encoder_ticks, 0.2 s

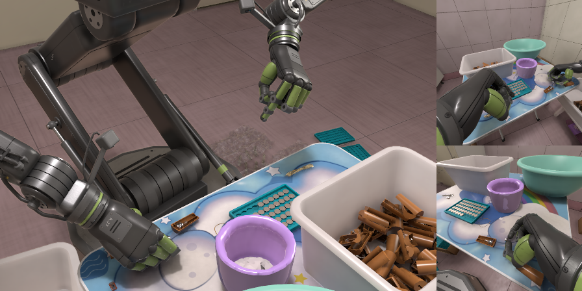R joints -3 68 -41 104 74 -9 26, 364 -260 7, 1 60 -80, 100 -1 0, 0, tips 17 34 106, 19 55 108, 6 43 69, -10 41 62, -22 40 56. L joints 44 49 -86 131 2 -42 97, 344 6 135, 1 -60 -80, -95 26 -20, 0, tips 21 -44 81, 18 -48 125, 6 -44 75, -10 -40 66, -22 -39 60. Torso joints 235. Camera 827 -602 624, -57 57 -59, 71 71 0
2011,2818,1587,3235,2894,1951,2344,0,17,34,106,19,55,108,6,43,69,-10,41,62,-22,40,56,2546,2611,1073,3540,2068,1566,3157,0,21,-44,81,18,-48,125,6,-44,75,-10,-40,66,-22,-39,60,235

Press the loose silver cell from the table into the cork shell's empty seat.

2012,2815,1586,3233,2893,1951,2343,0,18,35,105,20,54,106,6,43,69,-11,41,62,-21,40,56,2546,2611,1073,3540,2068,1566,3157,0,21,-45,81,18,-48,125,6,-44,75,-10,-40,66,-22,-38,61,235
